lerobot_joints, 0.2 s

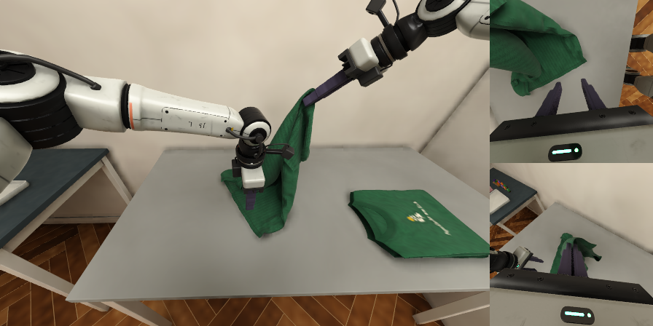R joints -53 137 65 72 135 -59 -10, 637 -185 1228, 44 55 -71, 58 -78 -24, 3. L joints 110 5 -113 84 -75 71 -10, 491 -11 977, 13 1 -99, -98 -12 -13, 50. Torso joints 395. Base. Head 0 38. Camera 156 0 1377, 79 0 -62, 0 -100 0
{"right_j1.pos": -53.4, "right_j2.pos": 137.5, "right_j3.pos": 64.8, "right_j4.pos": 71.9, "right_j5.pos": 135.4, "right_j6.pos": -59.1, "right_j7.pos": -10.0, "right_grip.pos": 2, "left_j1.pos": 109.7, "left_j2.pos": 5.3, "left_j3.pos": -113.2, "left_j4.pos": 83.6, "left_j5.pos": -74.7, "left_j6.pos": 70.8, "left_j7.pos": -10.0, "left_grip.pos": 39, "t1.pos": 395.2, "forward.pos": 0.0, "left.pos": 0.0, "turn_left.pos": 0.0, "pan.pos": 0.0, "tilt.pos": 38.1}

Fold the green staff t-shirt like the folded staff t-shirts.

{"right_j1.pos": -53.4, "right_j2.pos": 137.4, "right_j3.pos": 64.9, "right_j4.pos": 71.9, "right_j5.pos": 135.5, "right_j6.pos": -59.0, "right_j7.pos": -10.0, "right_grip.pos": 0, "left_j1.pos": 106.0, "left_j2.pos": 0.9, "left_j3.pos": -113.8, "left_j4.pos": 79.1, "left_j5.pos": -73.2, "left_j6.pos": 70.3, "left_j7.pos": -2.8, "left_grip.pos": 39, "t1.pos": 395.2, "forward.pos": 0.0, "left.pos": 0.0, "turn_left.pos": 0.0, "pan.pos": 0.0, "tilt.pos": 38.0}
